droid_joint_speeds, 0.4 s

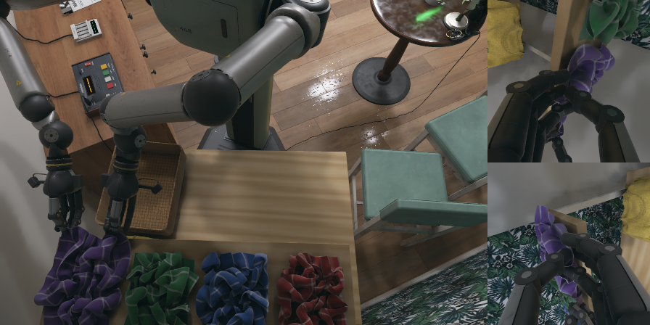R joints 98 53 -120 109 -5 -27 -70, 703 -165 1150, 81 37 -46, -48 -6 -88, 0, tips 0 -5 146, 23 -1 145, 0 12 149, -23 -5 144. L joints 109 -8 -121 93 -75 -39 38, 655 -38 1157, 85 10 -52, 47 33 82, 0, tips 0 4 144, 23 -7 145, 0 -9 149, -23 5 144. Torso joints 883. Base. Camera 685 349 2008, -34 -16 -93, -38 93 -3

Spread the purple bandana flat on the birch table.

[0.17, 0.10, 0.07, 0.15, -0.24, 0.01, 0.13, 1.00, 0.000, 0.000, 0.000, 0.000, 0.000, 0.000, 0.000, 0.000, 0.000, 0.000, 0.000, 0.000, 0.34, 0.00, 0.03, 0.16, 0.00, 0.28, 0.08, 1.00, 0.000, 0.000, 0.000, 0.000, 0.000, 0.000, 0.000, 0.000, 0.000, 0.000, 0.000, 0.000, 0.001, 0.000, 0.000, 0.000]
